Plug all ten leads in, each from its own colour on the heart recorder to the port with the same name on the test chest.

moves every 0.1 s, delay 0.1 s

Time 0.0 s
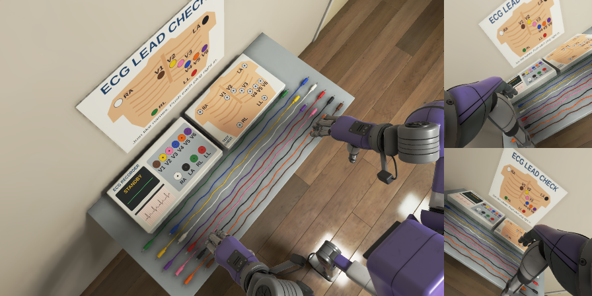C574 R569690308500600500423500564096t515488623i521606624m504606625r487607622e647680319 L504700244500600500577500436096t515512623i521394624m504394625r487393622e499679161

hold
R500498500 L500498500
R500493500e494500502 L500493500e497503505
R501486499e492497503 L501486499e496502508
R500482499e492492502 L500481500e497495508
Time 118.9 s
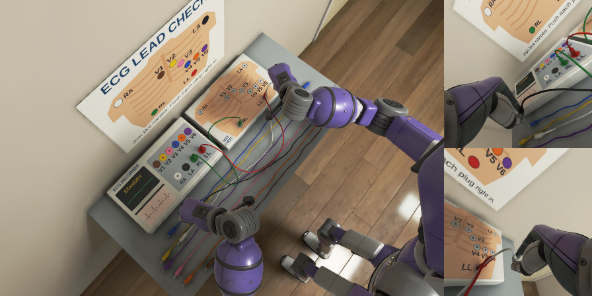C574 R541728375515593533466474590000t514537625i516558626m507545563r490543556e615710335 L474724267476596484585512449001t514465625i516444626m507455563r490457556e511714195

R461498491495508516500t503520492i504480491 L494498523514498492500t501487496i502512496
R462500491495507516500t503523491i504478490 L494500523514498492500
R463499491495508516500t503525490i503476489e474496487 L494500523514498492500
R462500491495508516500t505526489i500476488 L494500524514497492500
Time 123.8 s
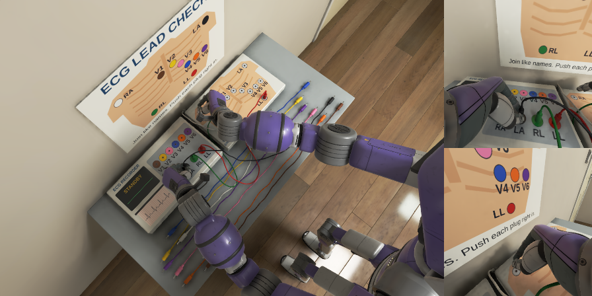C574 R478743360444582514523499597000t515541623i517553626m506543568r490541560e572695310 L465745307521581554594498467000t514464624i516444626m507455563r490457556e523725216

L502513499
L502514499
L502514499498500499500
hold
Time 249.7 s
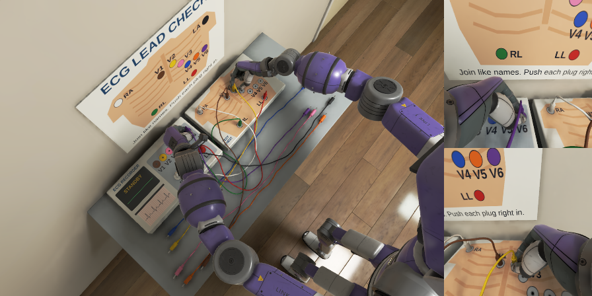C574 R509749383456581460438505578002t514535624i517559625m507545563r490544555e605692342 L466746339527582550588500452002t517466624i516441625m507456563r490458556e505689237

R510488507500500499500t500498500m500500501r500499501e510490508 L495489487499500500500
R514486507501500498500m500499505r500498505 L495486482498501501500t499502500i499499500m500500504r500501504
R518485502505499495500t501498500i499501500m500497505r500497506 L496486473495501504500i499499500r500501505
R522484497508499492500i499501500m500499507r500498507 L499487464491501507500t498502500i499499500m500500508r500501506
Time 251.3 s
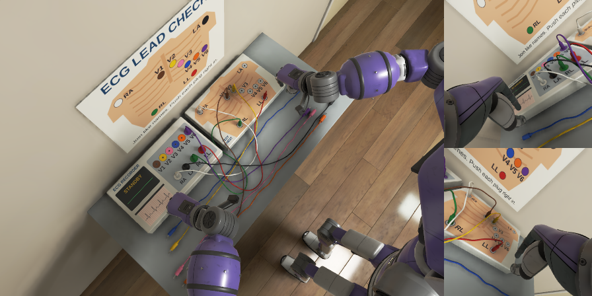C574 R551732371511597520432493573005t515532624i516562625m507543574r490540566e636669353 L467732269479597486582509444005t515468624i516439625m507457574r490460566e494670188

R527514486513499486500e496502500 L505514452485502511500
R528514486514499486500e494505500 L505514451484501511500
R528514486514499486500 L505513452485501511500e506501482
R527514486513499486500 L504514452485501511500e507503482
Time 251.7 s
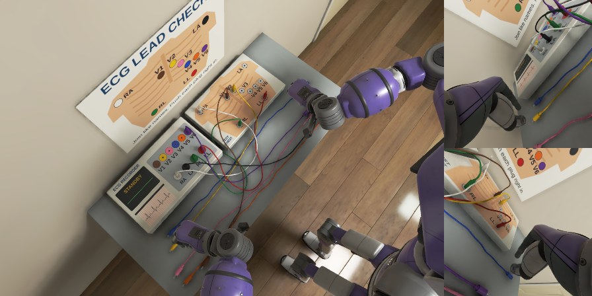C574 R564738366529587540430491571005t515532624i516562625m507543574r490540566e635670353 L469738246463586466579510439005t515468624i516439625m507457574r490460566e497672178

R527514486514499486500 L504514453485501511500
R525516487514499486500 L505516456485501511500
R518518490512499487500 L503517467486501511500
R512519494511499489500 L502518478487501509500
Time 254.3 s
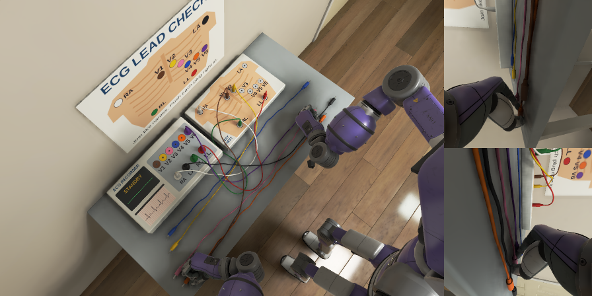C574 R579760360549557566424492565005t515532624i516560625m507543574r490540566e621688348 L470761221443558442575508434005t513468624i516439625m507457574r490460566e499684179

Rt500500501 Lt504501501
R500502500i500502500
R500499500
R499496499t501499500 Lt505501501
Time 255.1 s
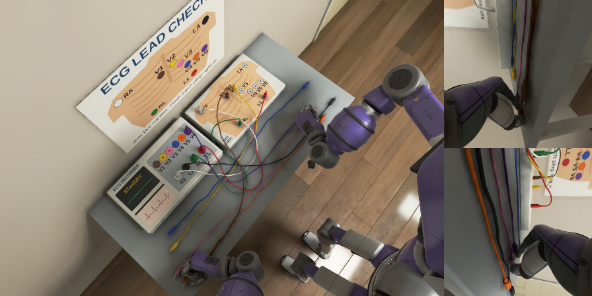C574 R578759359550557565424493564007t515531624i515563625m507543574r490540566e621687349 L470761221443558442575508434005t513468625i516439625m507457574r490460566e499684179

R502505503
R502504504 Lt507501500
R500502504 L500501499500500500500
R499501504e498497500
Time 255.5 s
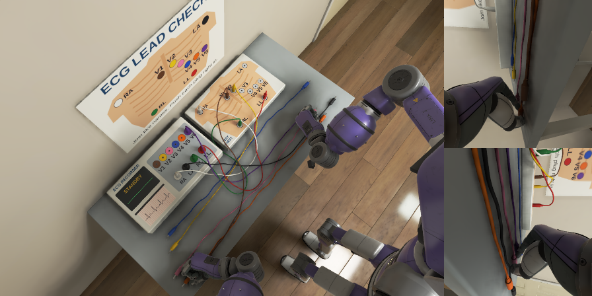C574 R579760360550557565424493564006t515531624i516562626m507543574r490540566e621688348 L470761221443557442575508434005t513468624i516439625m507457574r490460566e499684179

Lt507501501
R499501501
hold
hold
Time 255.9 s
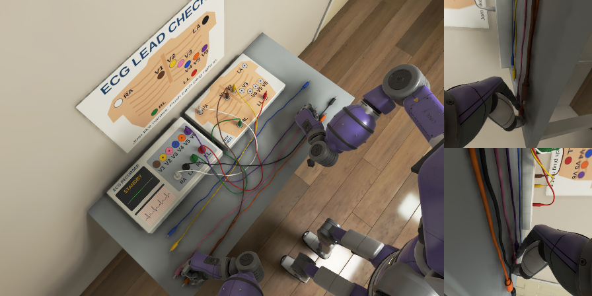C574 R579760361550557565424493564006t515531624i515561625m507543574r490540566e621687348 L470760221442557442575508434005t515468624i516439625m507457574r490460566e499684179

R500501500500501500500 L500502500500500500500
R500502499i500501500
R500503498499501500500
R500503498499501500500 Lt507501500
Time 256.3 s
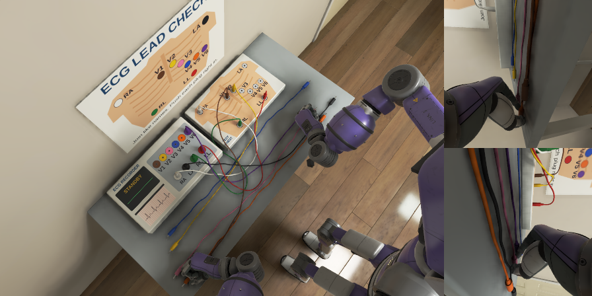C574 R579760361550557565425492565006t515531624i515561625m507543574r490540566e621687348 L470760221442557441575508434005t515468625i516439625m507457574r490460566e499684179

Rt501500500
hold
hold
hold
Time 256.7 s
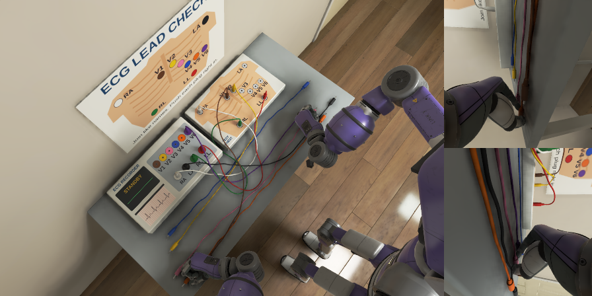C574 R579761360551557564425492566006t513532624i515562625m507543574r490540566e620688348 L470760221442557441575508434006t515468624i516439625m507457574r490460566e499684179

Rt503500500
Rt504500500
Rt504500501 L501501500t508501501
hold
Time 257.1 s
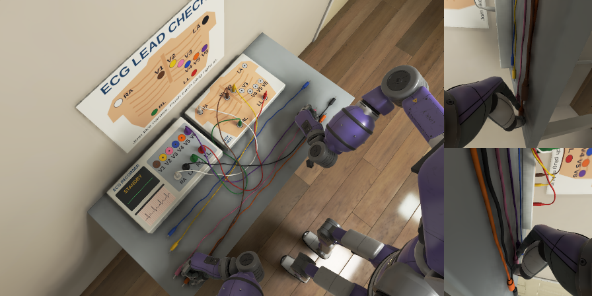C574 R579761360551557564425493566005t513532624i515562625m507543574r490540566e620688348 L470760221442557441575508434006t515468624i516439625m507457574r490460566e499684179

Rt505500501
Rt505499500
Rt504504500i500498500 Lt504497500i500502500
Rt502506500i500495500 Lt501494500i500504500
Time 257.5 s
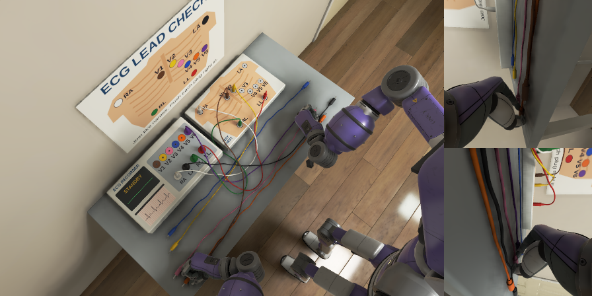C574 R579761360551557564425493566005t513532624i515562625m507543574r490540566e620688348 L470760221442557441575508434005t515468625i516439625m507457574r490460566e499684179

Lt500494499
Rt502507500i501495500 Lt500493499i500504500
Rt502505499i500497499 Lt501496499i500503499
Rt503509497i501492497m500500498r500500498 Lt502493498i501507498m500500498r500500499
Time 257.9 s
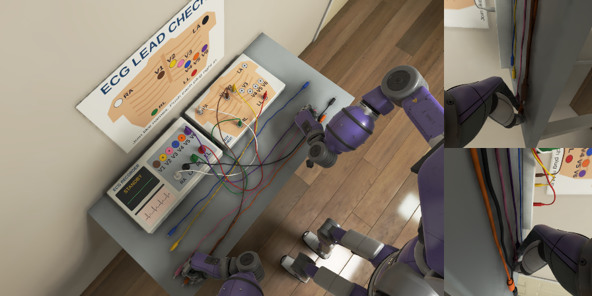C574 R579761360551557564425493566001t513535625i516559626m507543574r490540566e620688348 L470761221442557442575508434001t514464625i516441626m507457574r490460566e499684179

Rt503513495i502488495m500500497r500500497 Lm500500497r500500497
Ri502489496m500500497 Lt502495498i501506498m500500497
Rt503513496i502488496m500500497r500500497 Lm500500497r500500497
Rm500500497r500500497 Li501505498m500500497r500500497
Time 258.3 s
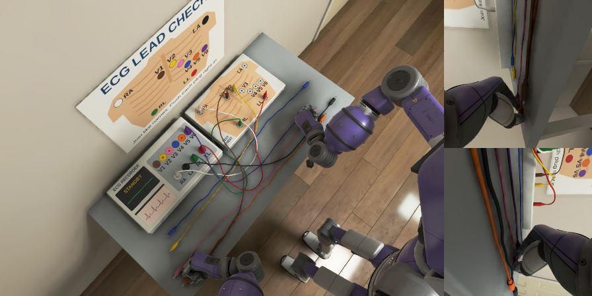C574 R579761360551557564425493566000t513536624i516558625m507544571r490540563e620688348 L470761221442557442575508434000t514464624i516441626m507456572r490460563e499684179

Rm500500497 Lm500500497r500499498
Rm500500497r500500497
hold
Rt503515495i502486495m500500497r500501497 Lt502494498i501506498m500500498r500499499
Rt504517494i503484494m500500497 L500500500t502493498i501507498r500499498
R499500500t504518494m500500497r500501498 L500499500m500500497
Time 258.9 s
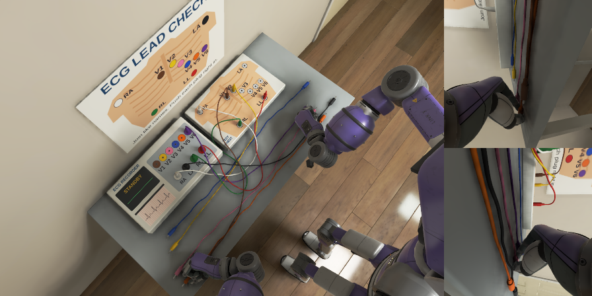C574 R579761360551557564425493566000t513536624i516558625m507544567r490541558e620688348 L470761221442557442575508434000t514464624i516441625m507456568r490459560e499684179

R500498500i503483494m500501498r500501498 L500497500m500499498r500500498
R500496500r500501499 L499496500i501507498m500499498
R500492500t502512496i501488496m500501499r500501499 L500493500
R500490500t502508498i501492498 L500490500
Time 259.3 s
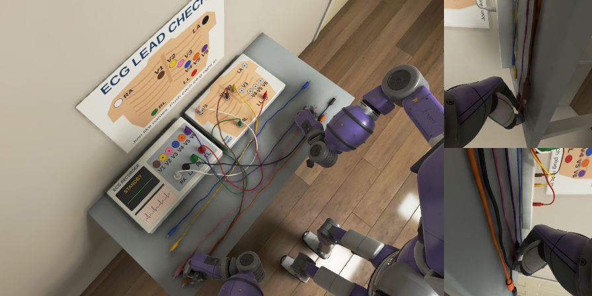C574 R579760360551557564425493566000t514537624i516558626m507545563r490542556e621687348 L470759221442557442575508434001t515464624i516442625m507455565r490458558e499683179

R500493500 L500493500
Ri501492497m500500501r500500501 L500497500
hold
hold
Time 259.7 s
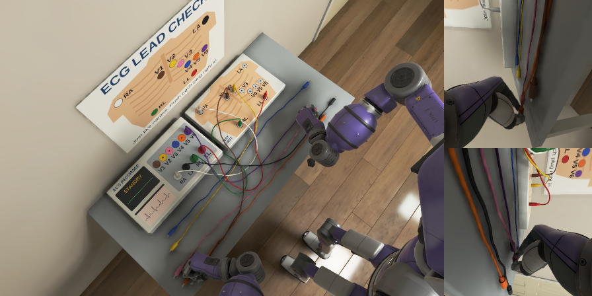C574 R579757360551557564425493566001t514536625i516558626m507545563r490543556e622686349 L470757221442557442575508434001t515464624i516442625m507455565r490458558e499682177

R499496500499500501500 L500496501501500499500
R498491501497500503500 L499491504503500498500
R494484503494500505500 L498483512507500495500
R489478506491500508500e514480507 L498477521510499492500
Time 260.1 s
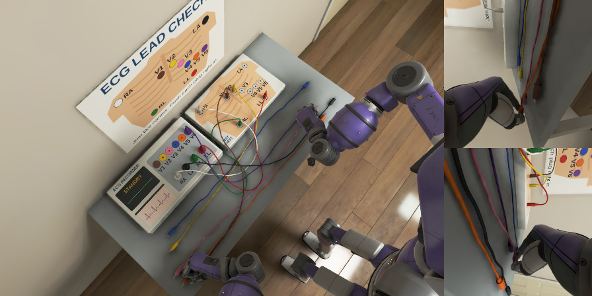C574 R578755360550560563425493566001t514536625i516558625m507545564r490543557e623684350 L470755222443559443575508434001t515464624i516442625m507455565r490458558e499681176

R483474508488500510500 L496472531511499490500e497484500
R479473509487499511500 L495470538513499489500e495482506
R478474510487499511500 L496470540514499490500r500499499
R478474510486500511500t500509497 L496470540514499489500
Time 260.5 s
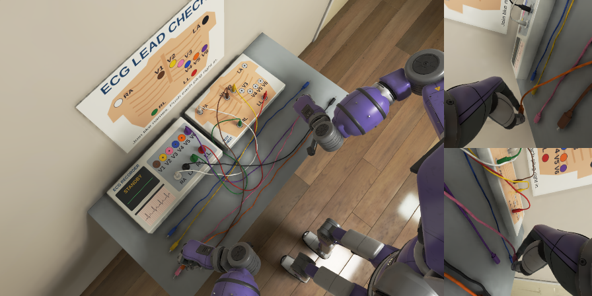C574 R571745363540575552426493567001t514536625i516558625m507545564r490543557e630675352 L468744235453575454577509437001t515464624i516442625m507455565r490458558e498674175

R478473510486500512500t501511496i502490497 L495470540513500489500
R478473510487499512500t501513496i502489496m500500499 L495470541513500489500
R478474510487499512500t501511497i502490497r500500499 L495472541514499489500
R477476511486500512500t501508498i501492498 L495474542514499489500
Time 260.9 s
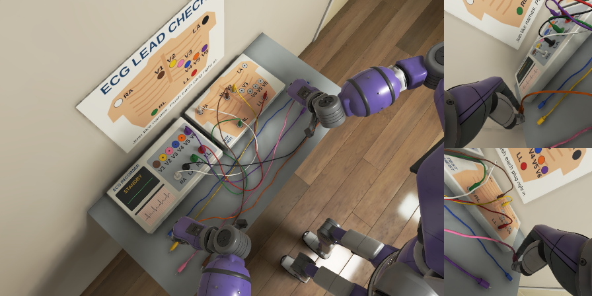C574 R561734366526590535426494568000t513536624i516558625m507545564r490543557e636669353 L467732253467590470579508439001t515464624i516442625m507455565r490457557e496669180

R477483511486500511500m499500500e503492500 L495481542514499489500e495492519
R476490511487500511500r500500501e500495500 L495487544515499489500t501492498i501508497
R475495511487499512500t501510497i501490497e498500500 L494494545515499489500m500500499
R476499511486499512500t502512496i502488496e497503500 L494498546514499489500t502490498i502510497
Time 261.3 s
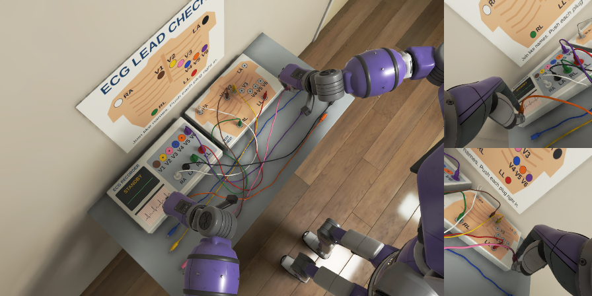C574 R550727370510598516427496569001t513536625i516559626m506545563r490543556e637666353 L466723273484598489581507442001t515464624i516442625m507455565r490457557e494666188

R476500511486500512500t502514495i502487495r500500499e495505500 L495501546514499489500t502488497i502511497
R475500511486500513500t502515494i502485494e492505500 L495501547515499489500t502487496i502512496m500500499r499500499
R476501511486500512500t503517494i503484494 L494501546515499489500t502485495i502514494
R476501511487499512500t503518494i503483494 L494501544514499490500t502484494i502516493
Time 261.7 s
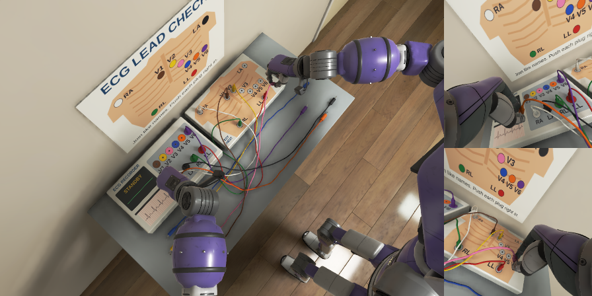C574 R538727374491599494427498569000t513536624i516558625m506545563r490543556e634668353 L464723294501599511583505445000t515464625i516442625m507455564r490457556e493668200

R475501511487499512500 L494502546515499490500
R476502512486500512500 L495503546515499489500i503515494
R477502511487500512500 L495502543514499490500
R479501510488500511500 L495502540513499491500
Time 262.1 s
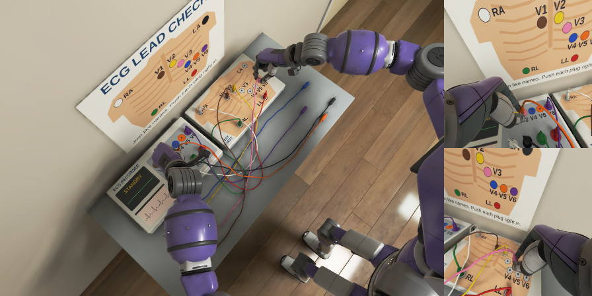C574 R527727378475593474427500568000t512537624i516558626m506545563r490543556e628672352 L462723315518593532585502447000t515464624i516443625m507455563r489457556e494674214

R484501507491500508500t504515495i502486494m500500499r500501500 L496503530509499493500
R490501504495500505500t504513496i502487495 L498502519506499496500
R495501502498501503500t503508498i501492497 L499501509t502487495i501513495
Rm500500501 L499501502501500500500t501492497i500508497
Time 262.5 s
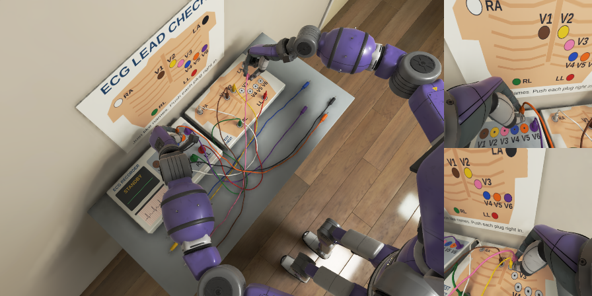C574 R519727381464585461427500568000t513537624i516558625m506545563r490543556e621678351 L461723330527585545585500448000t515464624i517443625m507455563r489457556e497678225

Rr500499501 Lt501493498i500506498
hold
Lt502492498r500500501
Lm500500501
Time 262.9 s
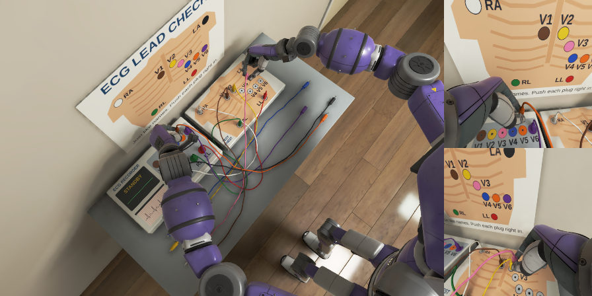C574 R518727381463584461427500569001t513536625i516558625m506545563r490543556e621678351 L461723330528584546585500448001t515465624i516443625m507455563r489457556e497678226

R500504500 L500504500
R499509501499500500500 L500510501501500500500
R497517501498499501500 L500517503501500499500e503507504
R496522501 L499522504501500499500e504508507
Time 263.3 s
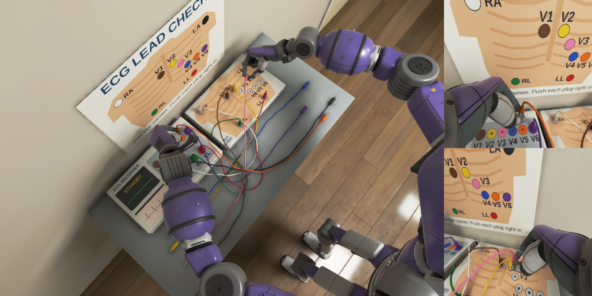C574 R518729382463584461427500569001t513536625i516558625m506545563r490543557e620679350 L461725331527584546585501448001t515465624i516442625m507455564r489457557e498680226

R496524502499500501500 L499524505502500499500
R496524502499501502500 L500525504502500499500
R496521501499501502500 L500520503501499499500
R497515501499500501500 L500515503501499499500
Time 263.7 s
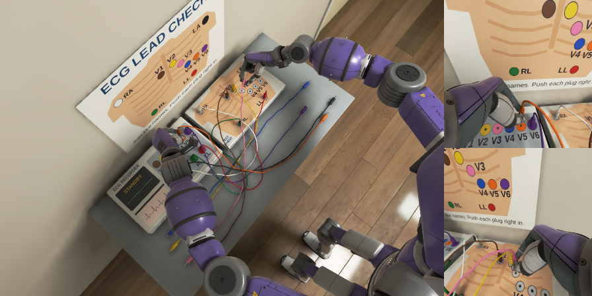C574 R516739382461582459427500568001t513536625i516558625m506545563r490543557e616686348 L460735332529583548585500448001t516465624i516442625m507455564r489457557e500684229

R499508501 L500508502
L500504500
R500500500
Lt500492498
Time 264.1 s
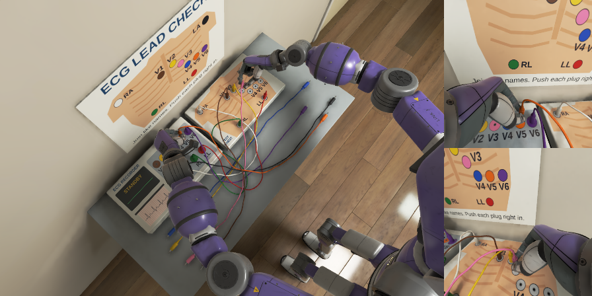C574 R516743382460581458427500568001t513536625i516558625m506545563r490543557e613689346 L461739333529582549586500449001t516465624i516442625m507455564r489457557e501687231

hold
hold
R500502500498500500500 L500502500501501500500
R500505500496500499500 L499505500502501500500
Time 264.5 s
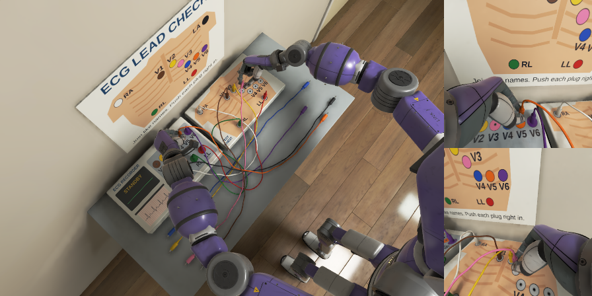C574 R516743382460582458427500568001t513536625i516558625m506545563r490543557e613689346 L461739333529582549586500449001t515464625i516442625m507455564r489457557e501687231

R499507500496500499500 L499508500502500499500
R499508500497501499500 L500509499502500499500
R500509500 L500509499
R501508500 L500507499
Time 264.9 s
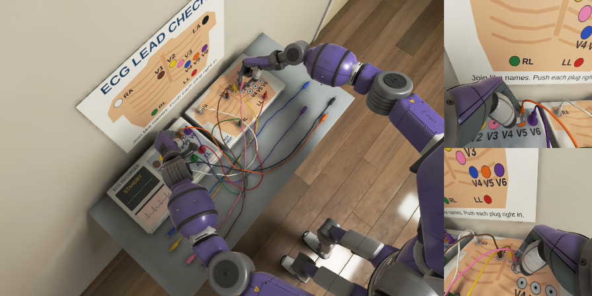C574 R515746382461580454427504569001t513536625i516558625m506545563r490543557e610690345 L460742333531580551585501448001t515464625i516442625m507455564r489457557e502690231

R501506499 L500505500
R500506499t501511496i501491497 L500506500i501508498
R500505500t501513496i502490497 Lt500490497i502510497
Rt501515495i502488496 Lt500489496i502511496m499500499r500500499
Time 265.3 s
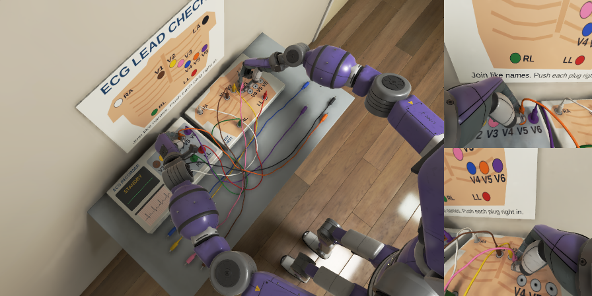C574 R516747382461580454428504569001t514536625i516558625m506545563r490543557e609691344 L460744333530580552585501448000t516464625i516442625m507455564r489457557e503691232

Rt501516495i502486495r500501499 Li501505498
Rt501517494i502484494m500500499 Lt501492497i501505498m500500499
Ri503483494 Lt500502501i499496502m500501511r501503510
Rt502517494 Lt499501502i499499502
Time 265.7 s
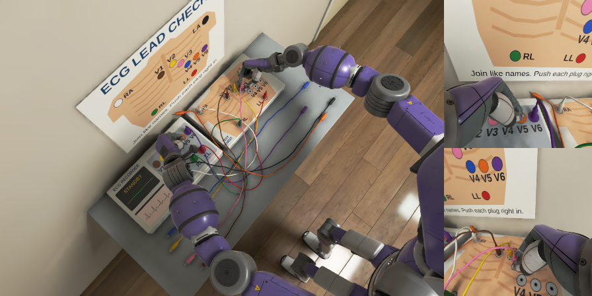C574 R516748382461580454428505569000t514537624i516558625m506545563r490543556e609692344 L460745333530580551585501448000t515458623i517447623m506455563r489457556e503691232

Lt499500502
Rt503525490i504476489m500500501 Lt500497501i500504501
R500503500t504530487i505472486 Lt501496499i501504499
Rt504530486i505471485 Lt501490496i502511496m500500498r500499498
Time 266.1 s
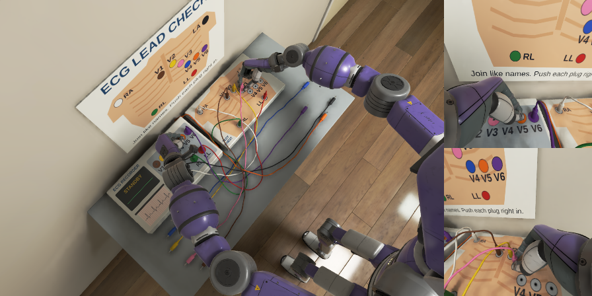C574 R516748382461580454428505569000t514537624i517557626m506545563r490544556e609692344 L460745333530580551585501448000t515459625i516446626m506456574r490460566e503691232

Lt502485494i503515494m500500497r500500497
R500500500500500500500m500500499 Lt501495498i501505498m500500497r500500497
Li500504499m500500497r500500497
Lt500497499m500500497r500500497
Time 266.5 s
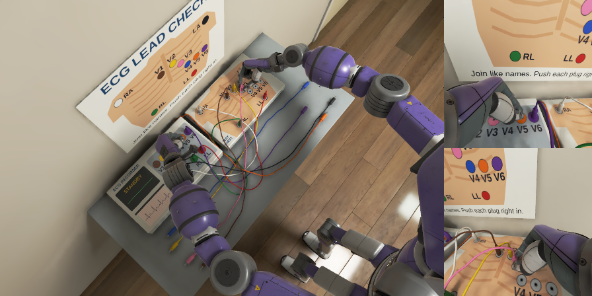C574 R516748382461579454428505569000t513537624i516557625m506545563r490544556e609692344 L460745333530580551585501448000t515458624i518448625m506456571r490460563e503691232

Li500504499m500500497r500499498
hold
Rt504528488i505473487
R500502500t503520493i503480492m500500499r500500499
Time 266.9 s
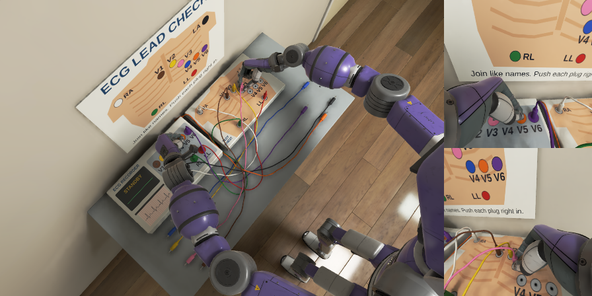C574 R516748382461580454428505569000t513537624i516557625m506545562r490544556e609692344 L460745333530580551585501448000t515459624i516447626m506456568r490459560e503691232

R500503500t502514495i502486495
R500505500t503517494i503484494
R500506500t503520492i504481492m500500501
R501507500t503523491i504478490r500500501 Li501503499
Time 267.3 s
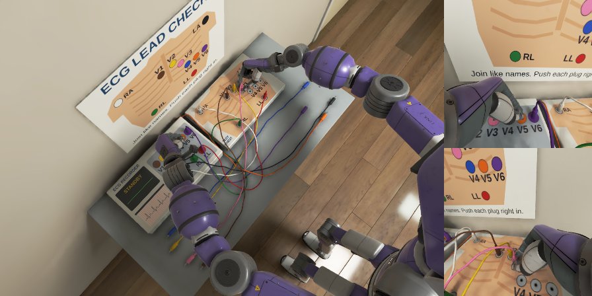C574 R515748382460579454428504569000t514537625i516557626m506545562r490544555e608692343 L460745333530580552585501448000t515459624i516447626m506456568r490459560e503691232

R501509499t502526489i503476488
R500510499t502528488i501473487
R501512499t503530486i504472485
R501514499i505472486 Lt501497499
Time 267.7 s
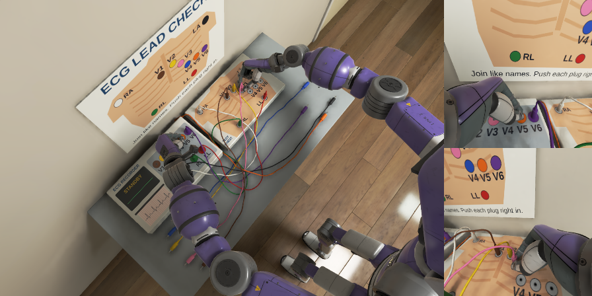C574 R516749383460579454428504569000t515537624i517557625m506545563r490544556e608692343 L461745333530580552585501448000t515459624i517447626m506456568r490459560e503691232

R501514499
R501511499t504531486
R501511499 Lt500497498
hold
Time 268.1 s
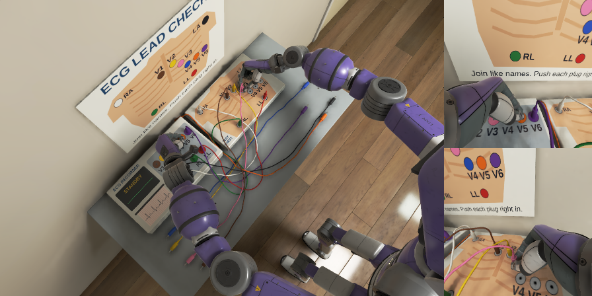C574 R516750383460579454428504569000t515537625i517557625m506545563r490544556e607693342 L461745333530580552585501448000t515459624i517447626m506456568r490459560e503691232

hold
R500504499t501528488i505475488
R500499500t500513496i502488496 Lt500498499i500501499m500500501r500500501
R499499501t500499500i501500500 Lt500503500i499496500m500500504r500501503
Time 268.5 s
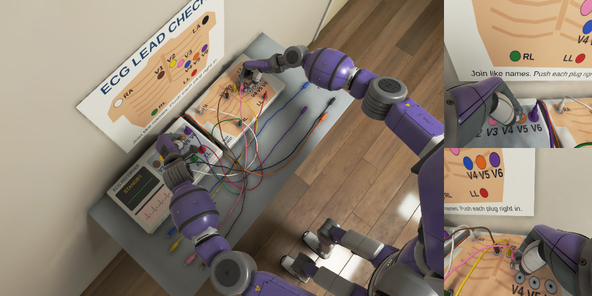C574 R516750383460579454428504569000t517537625i516556625m506545563r490544556e607693343 L460745333530580552585501448000t515459623i517448626m506456568r490459560e503691232

R500499502t501499500i501501500 L500498500t500508500i499491500m500500506r500501505
R503496503t501499500i500502500 L499495499t500508501
R505493506t500499499 L499491498r500500503
R509489509t500498500i499503500 L498487496i499498500
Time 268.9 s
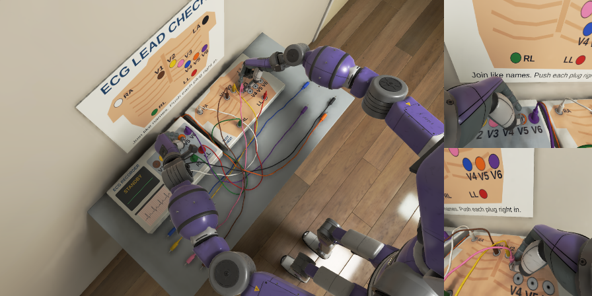C574 R517749384461580454428504569002t517534625i517558625m506545563r490544556e608693343 L460743333530580552585501448003t514466624i516440625m506456574r490460565e503691232

R512485511502500498500t499497500m500500503r500498504 L497485496499500501500
R515483509505500495500i499502500m500499506r500499505 L499484499499501504500
R518482504509500493500t498499500m500499504r500499505 L501486502498501507500
R521482501512500490500m500499506r500499505 L502488506496501508500
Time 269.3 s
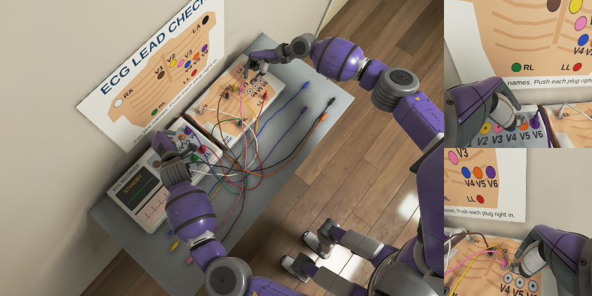C574 R522743388465584458428504569006t516532625i516561625m506544567r490542560e613689346 L459737332527582550585504447005t515468624i515439625m506456574r490460566e500687229

R522482498513500488500i500501500m500501504r500499505e529470512 L503488509495502510500t500499500
R523483497514500488500m500501504r500499504 L504489509495502511500
R522484497514500488500m500500502 L503490508496502510500
R522483498514501487500m500500502r500499501 L503489509496502510500
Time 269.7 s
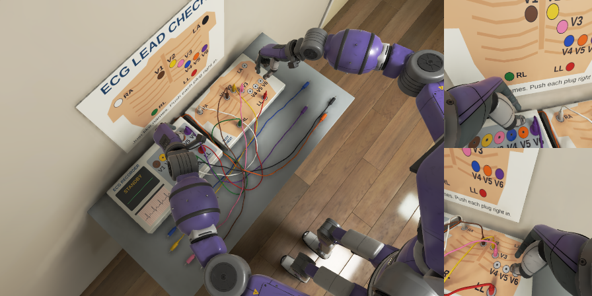C574 R533735388480595477429502570007t515532625i516562625m506545572r490541565e626677352 L460732335516588544582513445004t515467624i515439625m506456574r490460566e500683230

R522483498514501487500 L503490509495502511500
R521485498514500487500m500500501 L504491509496501511500
R522487497514500487500m500499501 L504492510496501511500
R522492497514500487500 L503495510496502510500e504492512
